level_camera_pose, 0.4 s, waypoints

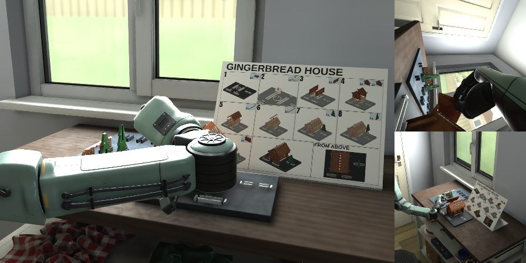R -65 214 763, 6 36 93, -76 -59 28, 1, tips 19 46 148, 31 65 150, 7 66 150, -13 52 68. Base. Camera 351, 1 26 97, 100 -2 0
R484553441506536593424441528001t500500500i500500500m500500500r500500500 B500500500

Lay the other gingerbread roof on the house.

R489551437500531595432430523000t503517494i498491496m500492496
